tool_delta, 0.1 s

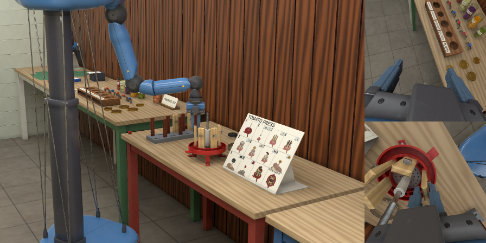R 66 730 2773, 0 100 1, -100 0 2, 20. L -720 477 3564, -4 74 67, 100 0 6, 94. Base. Camera 1673, 0 25 97, 100 0 0

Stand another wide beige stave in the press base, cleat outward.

R495501479500501497508 L500500500 B500500500
